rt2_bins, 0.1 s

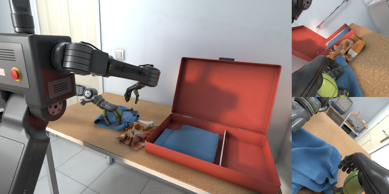R 557 -180 91, 0 5 -100, 2 100 5, 50, tips 15 14 124, 21 79 125, 4 79 125, -13 80 121, -27 82 110. L 334 -171 29, 0 -31 -95, -1 95 -31, 46, tips 14 -17 124, 21 -77 125, 4 -77 125, -13 -77 122, -28 -79 110. Base. Camera -439 -642 501, 89 32 -33, 35 -94 4

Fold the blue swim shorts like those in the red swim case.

0 127 128 128 128 128 128 122 128 128 128 128 128 128 128 128 128 128 128 128 128 128 128 128 128 128 128 128 128 127 128 128 128 128 128 128 128 128 128 128 128 128 128 128 128 128 128 128
